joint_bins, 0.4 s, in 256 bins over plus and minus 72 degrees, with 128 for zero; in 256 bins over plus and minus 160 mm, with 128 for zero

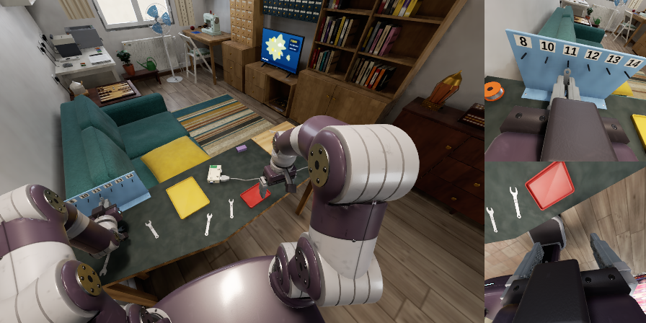R joints 17 -11 26 118 0 48 -17, 316 -266 183, 0 0 -100, 0 -100 0, 94. L joints 22 25 41 108 -6 -66 1, 530 361 101, 91 28 -31, 29 -96 0, 9. Torso joints 600. Base. Camera 17 -27 717, 65 -24 -73, -34 -94 0

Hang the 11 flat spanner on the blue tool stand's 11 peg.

128 128 128 128 128 128 128 255 128 126 127 130 128 129 128 1 128 128 128 128
